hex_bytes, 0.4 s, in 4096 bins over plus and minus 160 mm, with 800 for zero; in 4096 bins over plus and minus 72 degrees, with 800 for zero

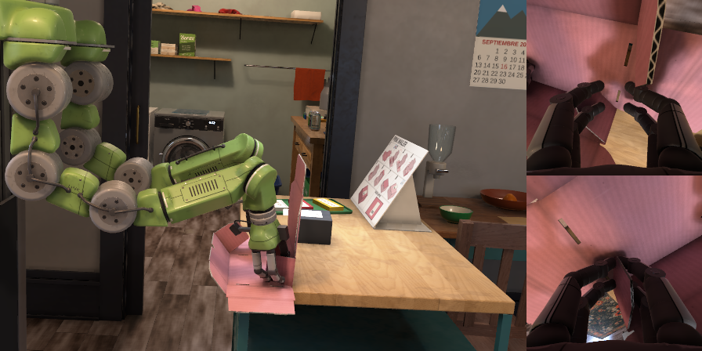R 59 495 1375, 23 96 18, 38 -26 89, 0, tips 18 -3 145, 18 9 148, -18 8 147, -18 -4 143. L 33 478 1576, 25 94 -23, -15 27 95, 29, tips 18 22 146, 18 -22 147, -18 -22 147, -18 23 147. Base. Camera 1364, 1 18 98, 100 -6 0

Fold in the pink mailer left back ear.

7FC800804800800800FFF8008008008008008008008008008008008007E86D86347F383C7C6C548008008008008087F1800800800800800800800800800
